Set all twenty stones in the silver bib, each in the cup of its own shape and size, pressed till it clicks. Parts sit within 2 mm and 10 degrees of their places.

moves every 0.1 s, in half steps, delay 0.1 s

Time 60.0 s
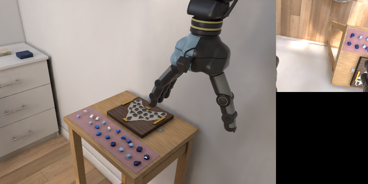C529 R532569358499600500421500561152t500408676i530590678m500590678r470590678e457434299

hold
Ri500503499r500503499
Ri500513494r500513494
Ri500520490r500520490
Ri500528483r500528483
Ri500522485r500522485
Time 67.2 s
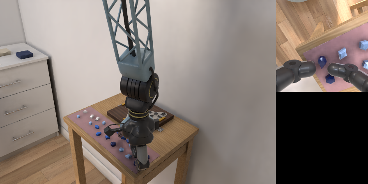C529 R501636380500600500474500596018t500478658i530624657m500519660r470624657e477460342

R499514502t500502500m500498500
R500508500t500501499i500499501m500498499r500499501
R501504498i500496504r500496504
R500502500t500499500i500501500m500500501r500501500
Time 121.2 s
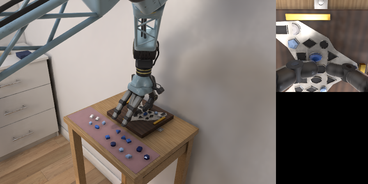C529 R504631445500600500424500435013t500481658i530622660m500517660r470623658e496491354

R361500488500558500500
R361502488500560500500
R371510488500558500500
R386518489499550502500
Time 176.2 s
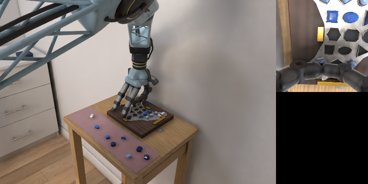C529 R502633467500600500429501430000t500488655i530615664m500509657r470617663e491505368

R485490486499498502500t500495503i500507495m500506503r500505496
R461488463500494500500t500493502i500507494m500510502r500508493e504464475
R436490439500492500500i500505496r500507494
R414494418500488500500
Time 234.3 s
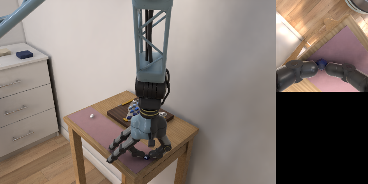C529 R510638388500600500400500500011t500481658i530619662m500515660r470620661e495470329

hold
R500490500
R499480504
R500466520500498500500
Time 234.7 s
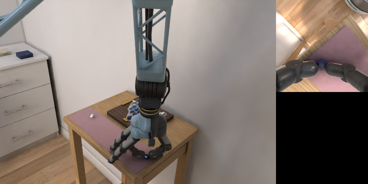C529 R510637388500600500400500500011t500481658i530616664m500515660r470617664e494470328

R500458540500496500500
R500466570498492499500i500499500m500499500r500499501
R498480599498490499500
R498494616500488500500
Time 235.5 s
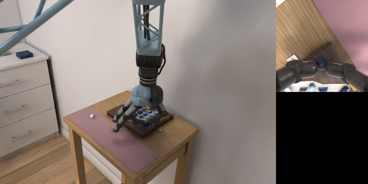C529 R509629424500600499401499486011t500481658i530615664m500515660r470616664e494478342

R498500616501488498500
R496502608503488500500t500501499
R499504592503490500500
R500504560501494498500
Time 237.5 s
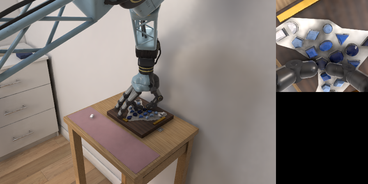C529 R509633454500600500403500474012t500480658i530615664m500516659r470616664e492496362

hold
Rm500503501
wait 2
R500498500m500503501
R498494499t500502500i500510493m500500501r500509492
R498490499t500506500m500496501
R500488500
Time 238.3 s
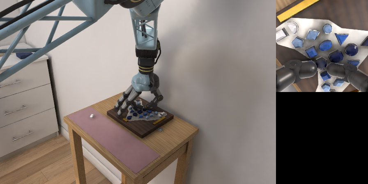C529 R509632454500600500403500474014t500480658i530621660m500518660r470619661e492496362

Rm500495500
Rt500504500m500494500
R499504502t500503500m500495500
R500510500t500504500m500495500
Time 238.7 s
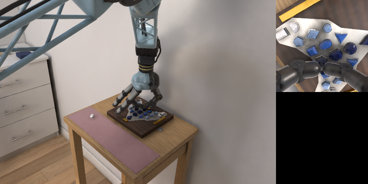C529 R509631454500600500403500474002t500486658i530623658m500511661r470624657e492495361

R500518500t500504500
R500524500t500504500e510518500
R500530500t500499500i500501499m500498499r500499501e512522501
R500532497t500499500i500499501r500497503e506518505
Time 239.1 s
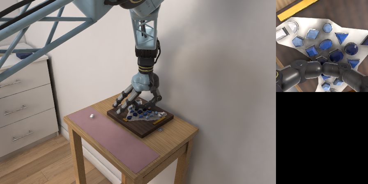C529 R509633455501600500403501474000t500489657i530623659m500509659r470625657e493497362

R498532499i500498502r500496503
Ri500498502r500495504
Rr500495504
hold
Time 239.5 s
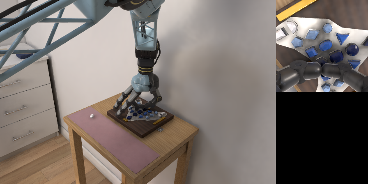C529 R509633455501600500403501474000t500488654i530621660m500509656r470620660e493497362

R501526498
R501520498r500497502
R498512499i500499500r500498502
R494498498499502502500t500498503i500501499m500500503r500501500
R481488496499504502500t500495503i500505496m500505503r500506496
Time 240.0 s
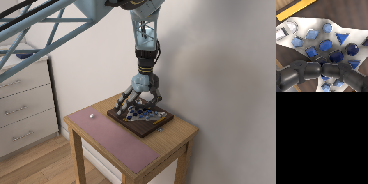C529 R509633455501600500403501474000t500488655i530619662m500508657r470616664e493497361

R449488491500512500500t500494502i500508493m500509502r500508494
R414490488500522500500i500505496
R382494484500530500500i500503497
R364498480500532500500t500498500r500502498
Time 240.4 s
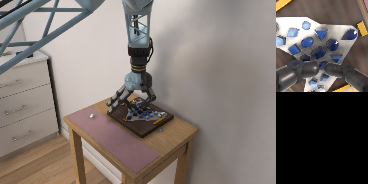C529 R499631453500600500401500483009t500483658i530623658m500515660r470623659e489491362

R357500477500534500500
R360502477500534500500r500503497
R373510479499532502500
R392518484499528502500
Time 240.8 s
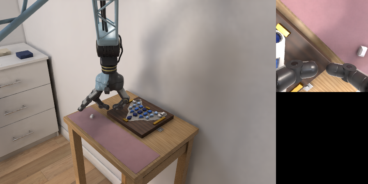C529 R469631448501600500400501508012t500481658i530624657m500517660r470622659e472478368

R428520489499518502500
R462516494500508503500
hold
hold
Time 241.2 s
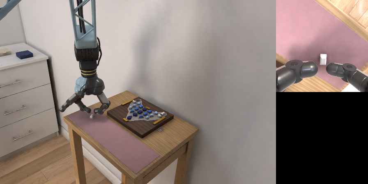C529 R452635446500600500403500523013t500481658i530624657m500517660r470622659e463476373

R500500500500500500500
hold
hold
R502504501
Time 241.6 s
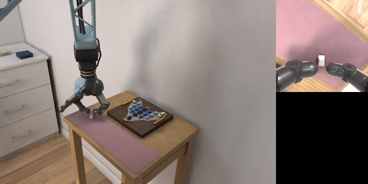C529 R452635446500600500403500523013t500481658i530624657m500517660r470622659e462476373

R500510503
R500514503
R500514500t500502500m500498500r500502498
R501512498t500501500i500499501m500498499
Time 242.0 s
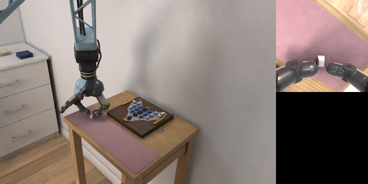C529 R452637446500600500403500523013t500481658i530624657m500517660r470622659e463477375

Ri500496504m500498499r500500499
R500502500i500501500r500503497
Rt500501500i500498501m500498500r500502498
Ri500502498m500499500r500505495
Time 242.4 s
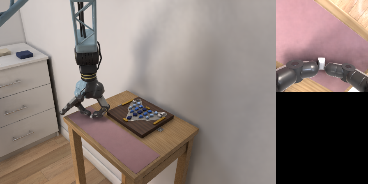C529 R452638446500600500403500523010t500482658i530623659m500515660r470619662e463478375

Rt500504500m500496500
Rt500505500m500496500
Rm500496500
Rt500500499m500499500
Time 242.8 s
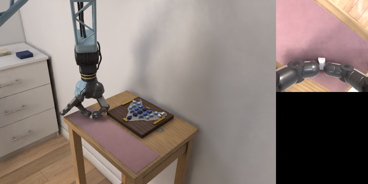C529 R452638446500600500403500523005t500484658i530622659m500513660r470619662e463478375

Rt500500499i500501499m500498499r500504497
Ri500499501r500502498
Rt500501499m500498499r500501499
Ri500499501
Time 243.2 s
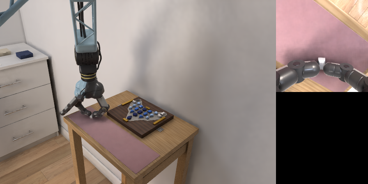C529 R452638446500600500403500523005t500484658i530621660m500512660r470621661e463478375

Rr500496503
Ri500499501
R500492500
R504480501
R518464509500504500500r500498501
R537458521500512500500
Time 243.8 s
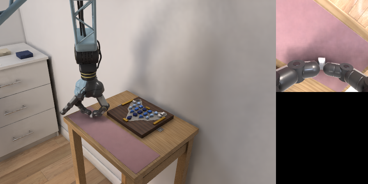C529 R453637446500600500403500523005t500484658i530620661m500512660r470617663e463477374

R565466539500522500500
R590480553500530500500
R605492560499534502500
R610498563500534500500
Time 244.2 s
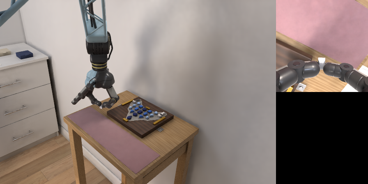C529 R468629455500600500408500540005t500484658i530620661m500512660r470615664e469481373

R612500564501536498500
R610500563501536498500
R599502557501532498500
R585504547501526498500
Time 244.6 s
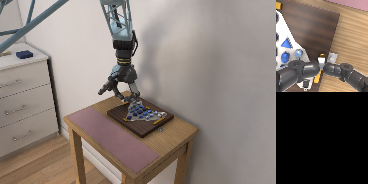C529 R489629467499600499420500560005t500484658i530620661m500512660r470615664e473490376

R554506531501518498500
R528504516501510498500
R511502506
hold
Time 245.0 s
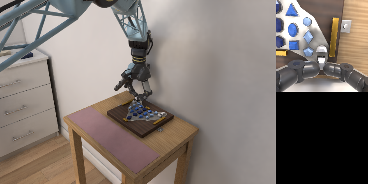C529 R502630475499600499430500571005t500484658i530620661m500512660r470615664e476500380

R500500500
hold
hold
R500502500501498498500
R500506500500496500500
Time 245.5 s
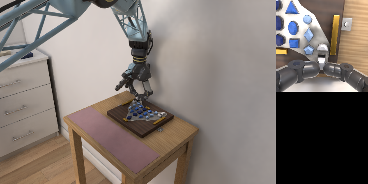C529 R502630475500600500429500571005t500484658i530620661m500512660r470615664e476500380

R498510499
R500512500
R500510500
R500508500t500501500
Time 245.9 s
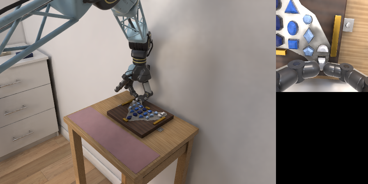C529 R502632475500600500428500570005t500484658i530620661m500512660r470615664e476501381

Rm500499500e507506498
Rt500499500m500501500
hold
Rt500498500m500502500
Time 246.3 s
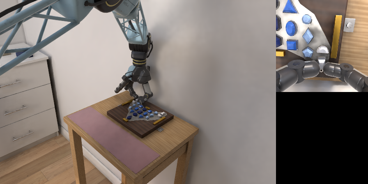C529 R502633475500600500428500570005t500484658i530620661m500512660r470615664e477502380

Ri500502498m500503500r500504497
Rt500499500i500503497m500502500r500507495
Ri500504496r500507495
Rr500506496
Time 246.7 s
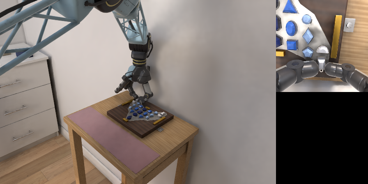C529 R502633475500600500428500570009t500482658i530619662m500515660r470620661e477502380

hold
hold
R498496499r500501499
R498494499t500502500i500505495m500498500
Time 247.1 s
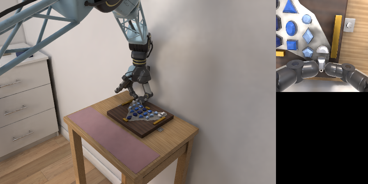C529 R502633475500600500428500570009t500482658i530619662m500515660r470623659e477502380

R498490499t500505500m500495500r500502498
R498490499
Rt500505500m500495500
Rt500504500m500495500
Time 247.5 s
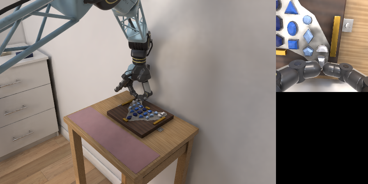C529 R502631475500600500428500570001t500486658i530619662m500511660r470622659e477501380

R501504498t500504500
R501510498t500500499i500505496m500498499r500502498
R500518500t500501499i500503497m500497498r500500499
R500524500i500502499r500499501
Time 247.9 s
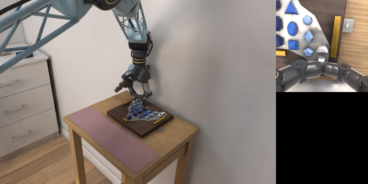C529 R502632475500600500428500570000t500488658i530620661m500509660r470622660e477501380

R500528500
R501530498i500500499r500501499
R500530500i500498501
Ri500496503r500499500
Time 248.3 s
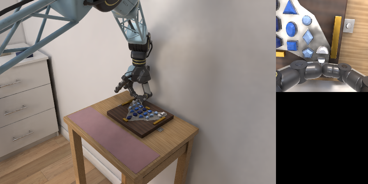C529 R502633475500600500428500570000t500489655i530619661m500509657r470620661e477502380

Rr500498501
Rr500496503
hold
R500520500
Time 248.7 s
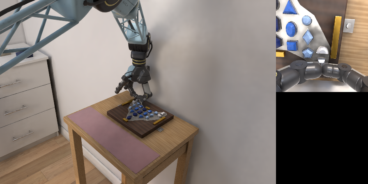C529 R502633475500600500428500570000t500488655i530616664m500508657r470617663e477502381

R500508497
R496490489t500495506i500502499m500506506r500502499
R491472478t500481512i500506496m500522512r500506495
R484464465t500472513i500508494m500533513r500508493
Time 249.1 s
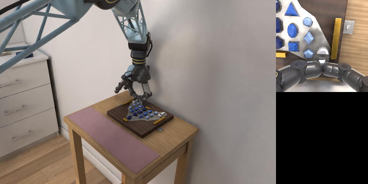C529 R501632473500600499428500570001t500486659i530618663m500511661r470618663e477500380

R478466453500502500500t500472509m500528509
R474476445r500505496
R475476444500502500500r500505496
R475476444500502500500i500501499r500505496
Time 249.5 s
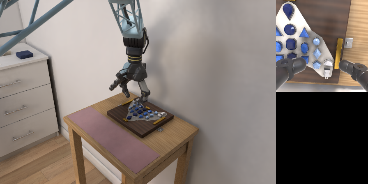C529 R496625462501600500429500571062t500457671i530624657m500542673r470622659e475485372

R475478441499502502500
R473478442499502502500t500500499
R473478442499502502500
R473478442499502502500
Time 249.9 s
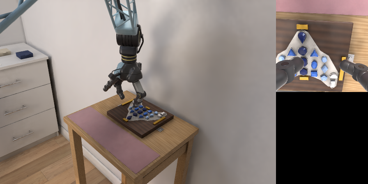C529 R490620449501600500430500572064t500455671i530625657m500542673r470625657e472474364

R473478442499502502500
R475478444499502502500
R475478444
R473478442497502500500
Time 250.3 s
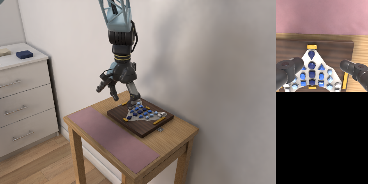C529 R485615437500600501431500573064t500455670i530625657m500542673r470625657e469464356

R473478442
R477480448500502500500
R483484457500502500500
R487490470499502502500
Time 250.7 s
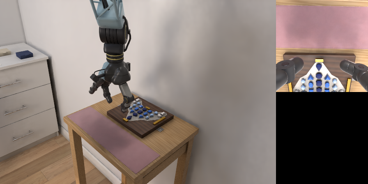C529 R480611427501600501432500573064t500455670i530625657m500542673r470625657e465457351

R492494487
R498498496
hold
hold
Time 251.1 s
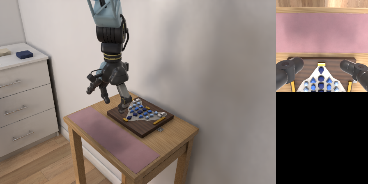C529 R479610424500600500433500574064t500455670i530625657m500542673r470625657e464454348

hold
hold
hold
hold
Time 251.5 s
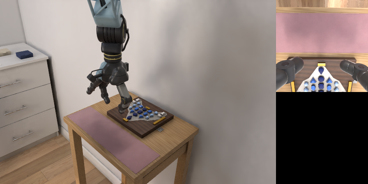C529 R479610424500600500433500574064t500455670i530625657m500542673r470625657e464455348

hold
hold
hold
hold
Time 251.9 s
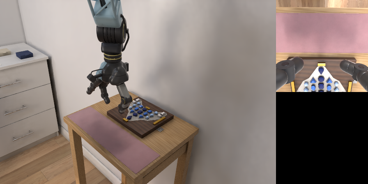C529 R479610424500600500433500574064t500455670i530625657m500542673r470625657e464455348

done
